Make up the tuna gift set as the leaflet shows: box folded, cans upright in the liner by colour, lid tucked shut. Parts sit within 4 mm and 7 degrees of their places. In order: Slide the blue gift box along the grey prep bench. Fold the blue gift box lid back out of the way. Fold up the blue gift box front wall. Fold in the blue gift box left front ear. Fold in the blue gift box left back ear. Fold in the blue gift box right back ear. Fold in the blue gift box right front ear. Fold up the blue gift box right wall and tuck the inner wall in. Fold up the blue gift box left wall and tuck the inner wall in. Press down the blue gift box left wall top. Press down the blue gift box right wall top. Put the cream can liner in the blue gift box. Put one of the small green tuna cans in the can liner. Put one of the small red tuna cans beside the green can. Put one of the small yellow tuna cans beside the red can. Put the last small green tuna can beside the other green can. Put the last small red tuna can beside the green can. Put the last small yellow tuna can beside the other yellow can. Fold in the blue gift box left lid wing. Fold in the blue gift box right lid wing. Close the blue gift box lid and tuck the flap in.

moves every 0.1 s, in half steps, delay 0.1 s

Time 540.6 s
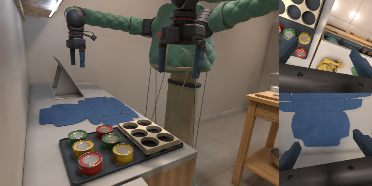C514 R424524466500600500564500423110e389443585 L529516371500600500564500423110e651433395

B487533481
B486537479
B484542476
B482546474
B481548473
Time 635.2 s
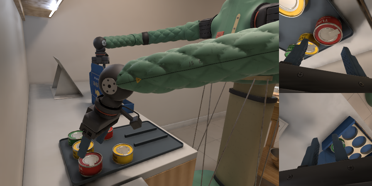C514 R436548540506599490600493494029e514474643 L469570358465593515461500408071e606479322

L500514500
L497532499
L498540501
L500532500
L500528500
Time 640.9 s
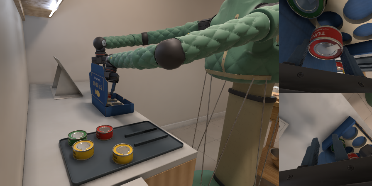C514 R436548540506599489600493494029e514474642 L453566490489586450597500477065e533501414

hold
hold
L502514499
L504530499
L504538499
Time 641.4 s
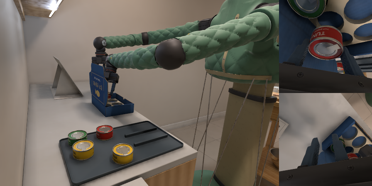C514 R436548540506599489600493494029e514474642 L453568490488586450597500477065e533503415

L504536499
L504530499
L504522499
L505512503504500501500e496508520
L504508505508500499500
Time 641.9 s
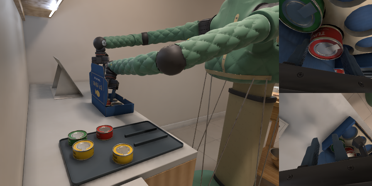C514 R436548540506599490600493494029e514474642 L453577490488586450597500477065e535506416

L503506501516500497500
L503512495522500495500
L501514491518500496500
L503512495510500497500
L504506499504500499500
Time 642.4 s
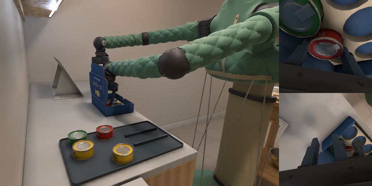C514 R436548540506599490600493494029e514474642 L453581489491592462597500477065e537510412

hold
hold
hold
L503496497
hold
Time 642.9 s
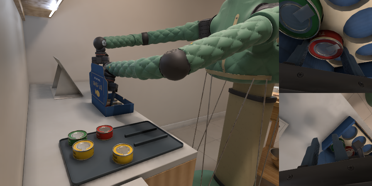C514 R436548540506599489600493494029e514474642 L453582489491593463597500477065e537510412

hold
hold
L502496499500500500510
L502498499500500500507
L503500501
hold
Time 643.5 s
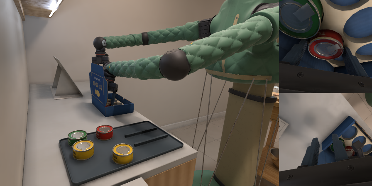C514 R436548540506599489600493494029e514474642 L453582489491593463597500477072e537511412

hold
hold
L504494499
L504472499
L508444499
L528434482500512500500
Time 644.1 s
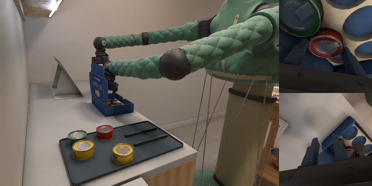C514 R436548540506599489600493494029e514474642 L454575489491593463597500476072e537509411

L551442458500528500500e514472426
L567460430500544500500e528470394
L574478411500554500500e546474376
L571490397500556500500e558476369
L565496395499554498500e563474378
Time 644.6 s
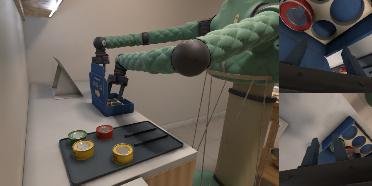C514 R436547540506599490600493494029e514474642 L470567471477592470581501441072e547501380

L559500390499554498500e572472380
L551498386499552498500e582472383
L544498385499548498500e587472392
L537498381500546500500e589466399
L527500377502544499500e590462408
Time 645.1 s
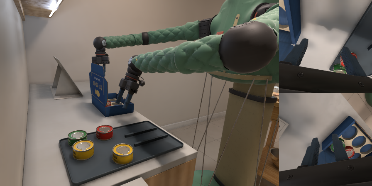C514 R436548540506599489600493494029e514474643 L482568441466592483545500411072e571492347

L521498377502542499500
L518498374499542498500
L517498377500540500500e585468439
L513496380500538500500e581466446
L515496377500538500500e579468453
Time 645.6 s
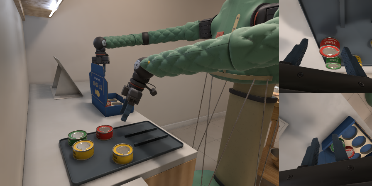C514 R436548540506599489600493494029e514474643 L486568408462593497508500400072e597482327

L515498379500540500500e574474461
L515498379500540500500e569476467
L515504379500538500500e561482474
L516512381500538500500e549490482
L511510417500528500500
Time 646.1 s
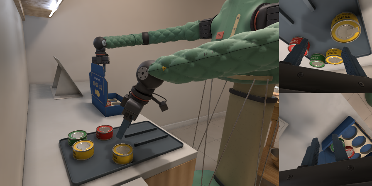C514 R436548540506599490600493494029e514474643 L490569375464593511472500404072e618475317

L505500471
L502498499
hold
hold
hold
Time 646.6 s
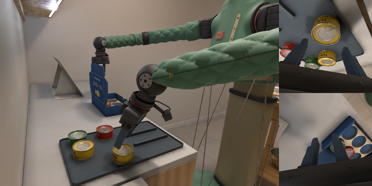C514 R436548540506599490600493494029e514474642 L490570371465593512467500405072e620475317

hold
L503498503
hold
hold
hold
L501516502500500500513
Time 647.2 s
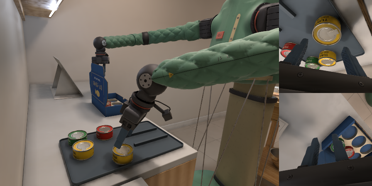C514 R436548540506599490600493494029e514474643 L490570371464593512467500405072e620475317

L499534504
L501540504
L503534501
L502528499
L503524501
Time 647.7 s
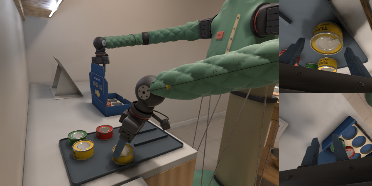C514 R436548540506599490600493494029e514474643 L490580372465593513467500405085e617479318

L503512501
hold
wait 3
L502498499
L501498497
hold
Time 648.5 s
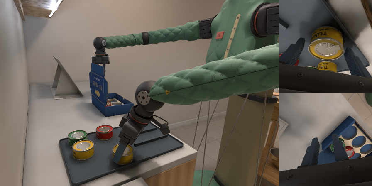C514 R436548540506599490600493494029e514474643 L490581372465593512467500405085e617480319

hold
L503496501
hold
L503496501500500500473
hold
L502498499
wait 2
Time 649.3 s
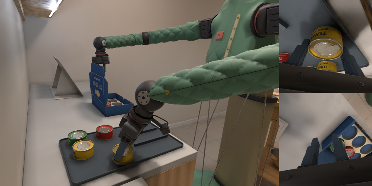C514 R436548540506599490600493494029e514474643 L490581372465593513467500405065e617480319

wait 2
L503498501498500501490
hold
L503498501500500500500
L503482501e484492503
L503454501
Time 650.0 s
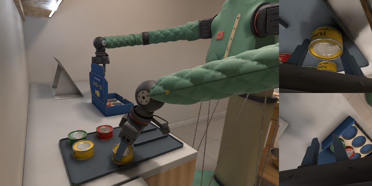C514 R436548540506599490600493494029e514474643 L490581372465593512467500405065e617479318

L499424511501496502500
L500412527501488502500
L499426555501474502500
L494454590501460502500e447500517
L490480613499452504500e423518529
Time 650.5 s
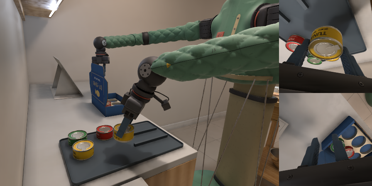C514 R436547540506599490600493494029e514474643 L489563386461592504490500401065e615474318

L490492617499450504500e412534539
L492498616500448506500e404540548
L494498616500446506500e397542557
L496496617500446506500e391544567
L496494617499446504500e388546576
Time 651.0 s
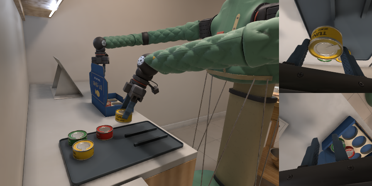C514 R436548540506599490600493494029e514474643 L486563417459590484538500408065e592483330

L496496617497446505500e386548588
L496498611497448505500e391548597
L495496615497448505500e394550606
L492496612497448503500e399550615
L483496609497446503500e402548625
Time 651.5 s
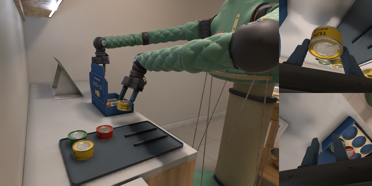C514 R436548540506599490600493494029e514474643 L484562448470588463577500436065e564495355

L471496604495446504500e407544633
L453502595495448504500e414530635
L437508584497452503500e415498633
L428512570496462501500e427492625
L424510558499476503500e446500610
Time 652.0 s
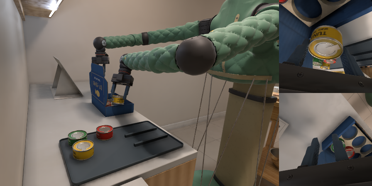C514 R436548540506599489600493494029e514474642 L470565469486586450596499472065e542500388

L445508539501488502500
L477500514
L497496499
hold
hold
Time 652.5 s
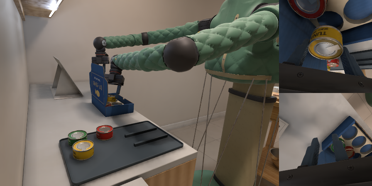C514 R436547540506599490600493494029e514474642 L462566474488586450597500477065e539500397

hold
L500516500
L502532499
L504540499
L503534497
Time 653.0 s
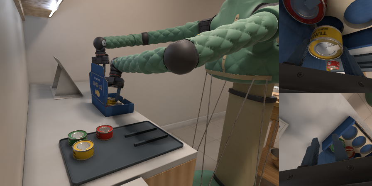C514 R436548540506599489600493494029e514474643 L462573475488586450597500477065e539503398

L503530497e498514520
L504520499
L503512503504500499500
L504508505508500499500
L503508501516500497500
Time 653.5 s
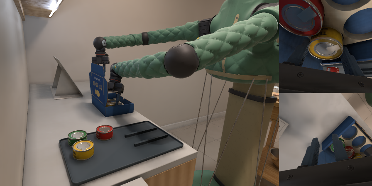C514 R436548540506599489600493494029e514474642 L462578475489587452597500477065e540506399

L503512495523500494500
L502514493518500496500
L503512495510500499500
hold
L504502499
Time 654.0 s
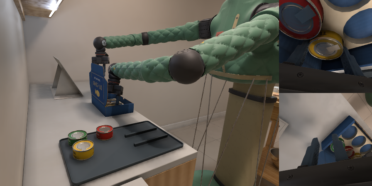C514 R436548540506599490600493494029e514474643 L462581474491593464597500477065e544510395

hold
hold
L501496497500500500500
hold
hold
hold
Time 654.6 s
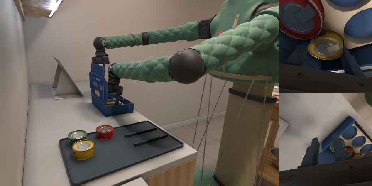C514 R436548540506599490600493494029e514474642 L462581474491593463597500477065e544510395

L504498499500500500510
L504500499500500500506
L504502501
hold
hold
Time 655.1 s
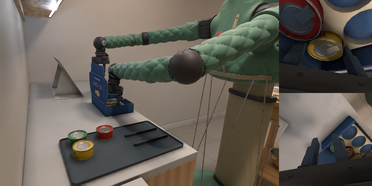C514 R436548540506599489600493494029e514474642 L462582474491592463597500477075e544510395

hold
L504496499
L504476499
L508448498
L523434488504512499500e501472472
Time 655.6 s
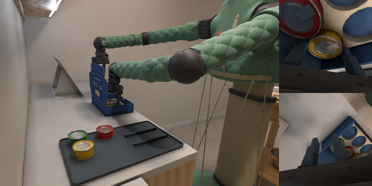C514 R436548540506599489600493494029e514474642 L463577474491592463597500477071e543509394

L543438471508528498500e516468440
L557452448510542497500e535472413
L561476430511554494500e553480399
L557490418510558492500e563480395
L552496416511560490500e568480400
